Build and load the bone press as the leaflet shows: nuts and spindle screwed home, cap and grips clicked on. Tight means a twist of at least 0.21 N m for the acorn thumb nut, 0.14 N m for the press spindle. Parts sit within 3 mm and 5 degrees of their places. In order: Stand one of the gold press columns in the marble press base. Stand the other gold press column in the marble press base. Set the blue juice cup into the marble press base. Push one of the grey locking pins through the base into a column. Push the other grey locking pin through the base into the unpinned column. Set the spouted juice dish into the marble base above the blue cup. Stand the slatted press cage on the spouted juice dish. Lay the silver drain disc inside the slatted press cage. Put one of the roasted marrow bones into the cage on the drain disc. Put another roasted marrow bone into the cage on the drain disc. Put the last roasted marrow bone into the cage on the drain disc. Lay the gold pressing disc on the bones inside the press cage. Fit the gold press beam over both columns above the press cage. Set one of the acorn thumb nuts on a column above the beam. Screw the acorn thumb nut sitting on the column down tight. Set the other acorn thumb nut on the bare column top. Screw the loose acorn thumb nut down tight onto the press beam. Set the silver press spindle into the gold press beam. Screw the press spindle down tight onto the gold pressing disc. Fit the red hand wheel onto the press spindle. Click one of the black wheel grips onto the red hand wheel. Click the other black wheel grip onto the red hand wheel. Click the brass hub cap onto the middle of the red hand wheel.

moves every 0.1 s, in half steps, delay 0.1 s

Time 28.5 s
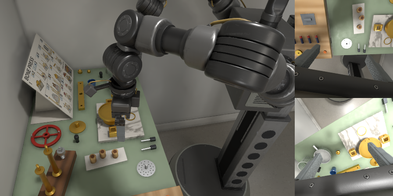C542 R496643459500600500497500400110e535538499 L489626358500600500503500600110e542545326

hold
R500496500 L500496500
R500490500e500490500 L500490500e500490500
R500478500e500478500 L502478501e500478500
R500468500e498468499 L502468501e500468500
R502460501e500462500 L502460501e500462500
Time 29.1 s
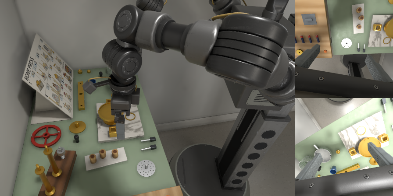C542 R495638459500600500497500400110e535534499 L489621358500600500503500600110e542541326

R502452501e503454502 L500450500e502456501
R500450500e504454500 L500448500e502454501
R500456500e502458501 L500456500e502456501
R500460500e500460500 L500460500e500460500
R500458500e500458500 L500460500e500460500
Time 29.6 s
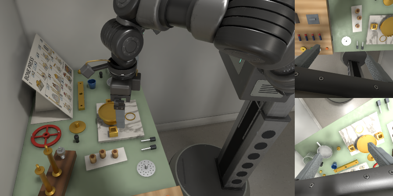C542 R496626459500600500497500400110e536522499 L489609358500600500503500600110e542529327

R500458500e500458500 L500458500e500458500
R502460501e499460502 L500460500e500458500
R502458501e500458500 L502458501e500458500
R500460500e500460500 L502460501e498460499
R500458500e500460500 L500458500e500460500
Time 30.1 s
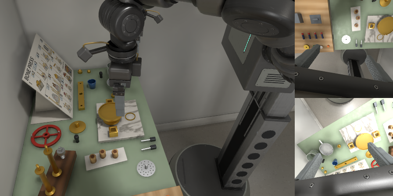C542 R496615459500600500497500400110e536511499 L489598358500600500503500600110e542518327

R500460500e500460500 L500460500e500460500
R500458500e500458500 L500458500e500458500
R502458501e500458500 L500458500e500458500
R502458501e500458500 L500458500e500460500
R500460500e500460500 L502460501e500460500
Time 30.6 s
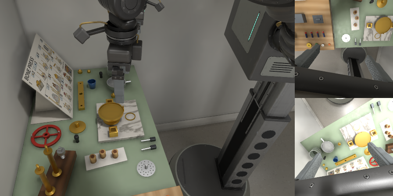C542 R496605459500600500497500400110e536502499 L489587358500600500503500600110e542509327

R500460500e500460500 L500460500e500460500
R500460500e500460500 L500458500e500460500
R500460500e500460500 L500460500e500460500
R500460500e500460500 L502462501e500460500
R500464500e498462499 L502462501e498462499
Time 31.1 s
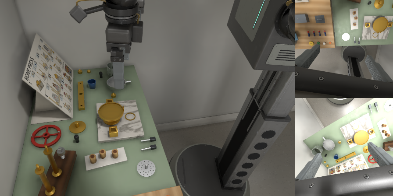C542 R496593459500600500497500400110e536489499 L489576358500600500503500600110e542496327

R500468500e496464500 L500466500e497464498
R502478501e496472500 L500478500e497472498
R500488500e497484501 L500490500e498484499
hold
hold
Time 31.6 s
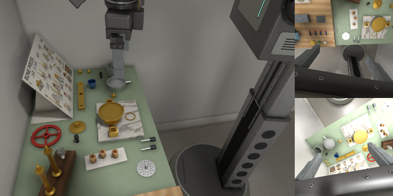C542 R496588459500600500497500400110e535483499 L489571358500600500503500600110e541490326

hold
hold
R504502500500502500460
R515518498498508492460
R527540495496516483460
R540564492495526478460
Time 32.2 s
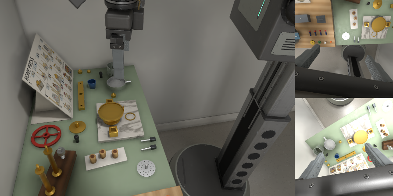C542 R498591459504600499493499400083e533487500 L490571358500600500503500600110e542490326

R552582493495534471464
R561590494494540468500
R563592495496542469500
R563594497500542469500e459600538
R562594499502542471500e464610541 L502498501
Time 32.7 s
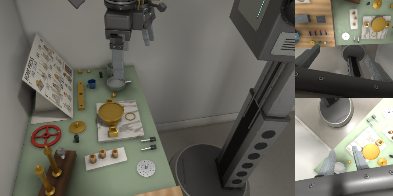C542 R512613457529595490459502409040e521509508 L489571358500600500503500600110e542490326

R560594502504542474500e472618548
R558596506505540477500e481618545
R557598510507540481500e490608539
R554596513508538484500e496610540
R555598514510538488500e506610539
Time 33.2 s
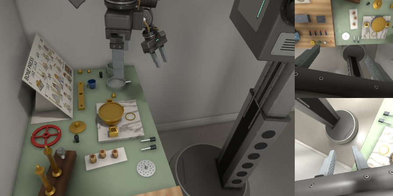C542 R528640459543588481430519431040e517540519 L489571358500600500503500600110e542490326

R554598515511536490500e512602534
R553598514513534491500
R550598515515534495500
R551598516514534500500
R553598517513532501500e531590522
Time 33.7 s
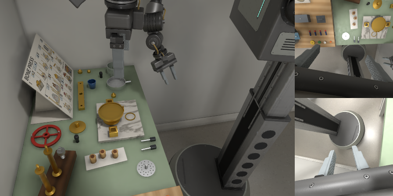C542 R541664462544587477415531457040e520561524 L489571358500600500503500600110e542490326

R553598517514530504500e540596523
R552598519517530506500e544594516
R549598519518530509500e551594516
R550600518517530511500e555590511
R550598518518532513500
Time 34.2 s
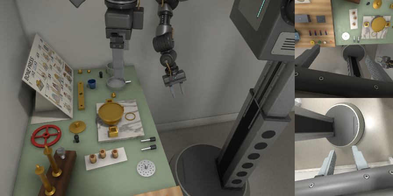C542 R556693467533592479405531491040e533591529 L489571358500600500503500600110e542490326

R550598518521532516500
R548598518523532517500
R548600521524534518500
R547600520524536518500
R547602516524538515500
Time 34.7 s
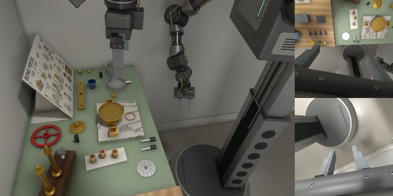C542 R569720472514599491405516525040e550611523 L489571358500600500503500600110e542490326

R546600513519542507500
R549600509513546501500
R550598508504546498500
R555596506493548496500
R562588511485548498500
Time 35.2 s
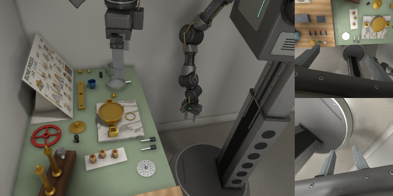C542 R582748476511599499423509563040e572628512 L489571358500600500503500600110e542490326

R570578513479546503500
R578562519477542509500
R580544520479538515500
R563526516486526515500
R543514511491516511500
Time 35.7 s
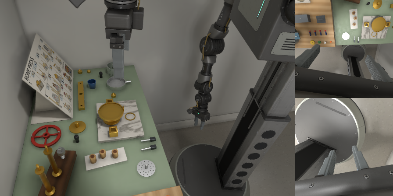C542 R602765480502598479451519585040e601635509 L489570358500600500503500600110e542490326

R521506504496510507500
R508502503
hold
hold
B500500499
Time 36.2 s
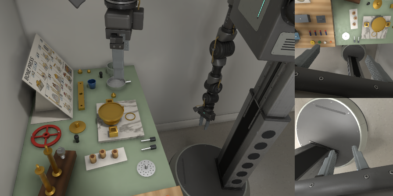C542 R606766481496597477456519587040e607636506 L489571358500600500503500600110e542490326

B504500491
B511500477
L493502503 B519499461
L489504507 B525499447
B530498438
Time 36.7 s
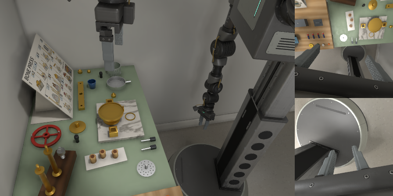C542 R605766483494597477463519591040e607636509 L478570370500600500512500599110e523490337

L496500507 B533498432
B534498431
R503500499 B532498434
B528498441
B522499453
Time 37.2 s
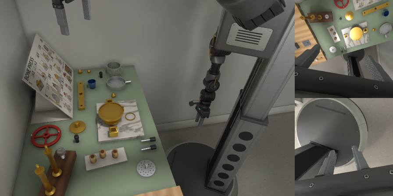C542 R599766490489597479487519597040e608636514 L448571413500600500536500593110e484490368

B515499469
L506498494 B508500484
R501498498 L506498490
hold
hold
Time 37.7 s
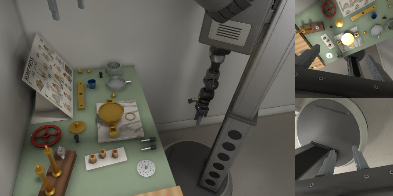C542 R597766492487597480495519598040e608636515 L441571427500600500543500590110e476490377

hold
hold
L496512481
L493528455500500500460
L488550433500502500460
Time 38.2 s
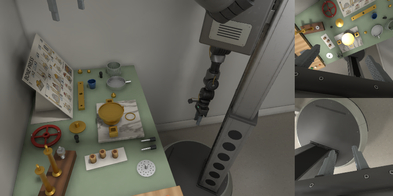C542 R597766492487597480495520598040e608636515 L440572424500600500543500590110e475492373

L484566424500504500460
L482576420500504500460
L482576424500502500467e498542447
L485576427500502500500e498552447
L488576426500504500500e498564444
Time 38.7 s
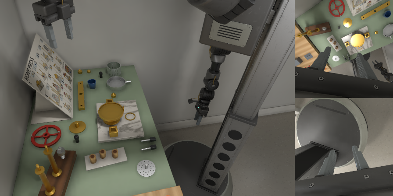C542 R597766492487597480495519598040e608636516 L436591404501600500546500589050e474505358

L487580423e500564448
Re499498494 L484580424499504502500e502566452
L483580426e503568454
Re500500496 L483580426500502500500e508566458
L485578427500502500500e508558465
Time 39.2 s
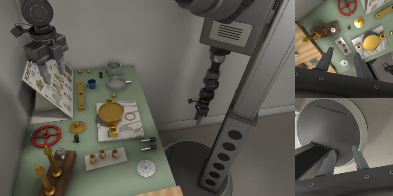C542 R597766492487597480495519598040e608636515 L432612384501600500548500587050e474523346

L487578428499504502500e509562468
Re501500503 L484578428501504503500e510560473
L485582427e508556479
L484580431500502500500e504554486
Re500500500 L487572438499504502500e504550493
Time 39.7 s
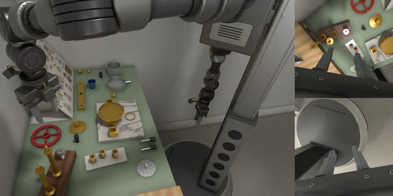C542 R597766492487597480495519598040e608636516 L428634364501600500551500586050e476538340

L490558451
L493542467
L497522486
L499506497
hold
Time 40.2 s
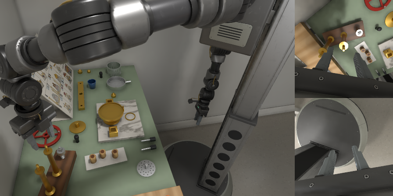C542 R597766492487597480495519598040e608636515 L426646354500600500552500585050e476544340

hold
L500500500
hold
L500510500
L500526500
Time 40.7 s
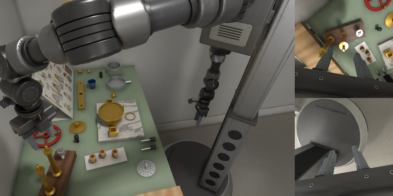C542 R597766492487597480495519598040e608636515 L426647354500600500552500585050e476545340

L500538500503500499500
L500540500
L500540500500500500500
L502540501
L503536499
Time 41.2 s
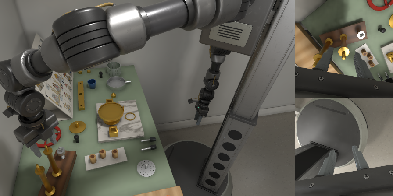C542 R597766492487597480495519598040e608636515 L426657354500600500552499585050e475551343

L500532500
L500522500
L500510500
hold
hold
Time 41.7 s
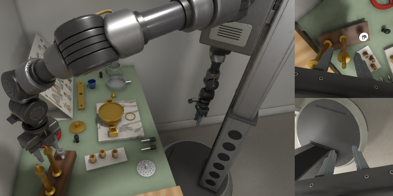C542 R597766492487597480495519598040e608636515 L426662354500600500552500585050e474554345

L502500501500500500460
L502500501500500500460
L500500500500500500460
L500500500500500500464
hold
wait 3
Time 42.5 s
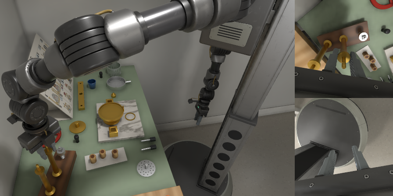C542 R597766492487597480495519598040e608636515 L426662354500600500552500585027e474554345

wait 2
L500478500
L500456500
L499438502
L501428506e507456481
L499414516499498502500e508450484
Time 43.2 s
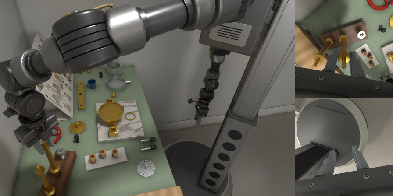C542 R597766492487597480495519598040e608636515 L426652354500600500552500585027e476547341

Re500500500 L497406534499496502500e505452489
L499414558500494500500e498460503
L501428581501494498500e487468518
L502444601500494500500e480474532
L509460610500494500500e475482539
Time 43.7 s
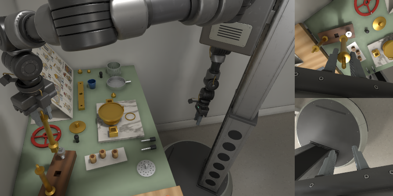C542 R597766492487597480495519598040e608636515 L426632371500600499548501588027e474537343

L517476612502494501500e475488548
L521486613502494501500
L527492611500494500500
L532498610501494498500
L536504608501494498500
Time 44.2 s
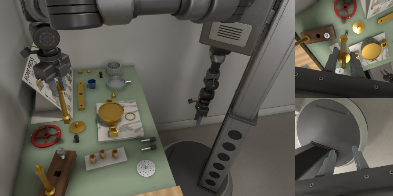C542 R597766492487597480495519598040e608636515 L431629398500600499543501590027e468536354

L539510607500494500500e475506565
L544514603502494501500e478506569
L549516602502494501500e482510569
L552518597501494498500e483518572
L556522595501494498500e485522573
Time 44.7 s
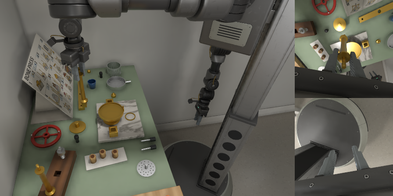C542 R597766492487597480495519598040e608636515 L443634429500600500537500593027e461540376

L559528590500494500500e490526576
L561532586500494500500e493530578
L564540578500494500500e498534574
L562546567500494500500e502538568
L543544544e504536550
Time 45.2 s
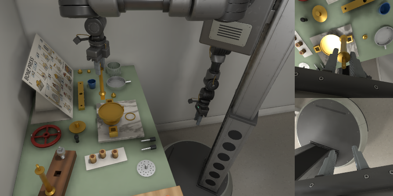C542 R597766492487597480495519598040e608636515 L459644451499600500532501595027e460549397

L526536526501498498500e505528527
L511520509e502518511
Le501504503
hold
hold
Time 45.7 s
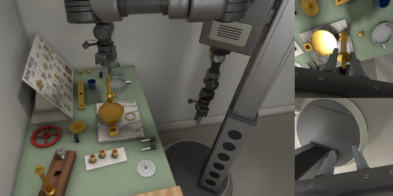C542 R597766492487597480495519598040e608636515 L463650454500600500531500595027e460553400

hold
hold
L500500500
L499504497
L501508498502502501500
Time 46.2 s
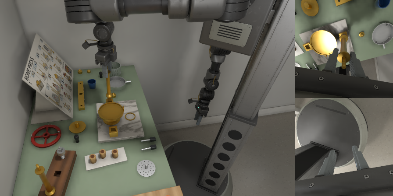C542 R597766492487597480495519598040e608636515 L463651454500600500531500595027e460553400

L500508500
L501508498
L501508498
L500510500
L500508500
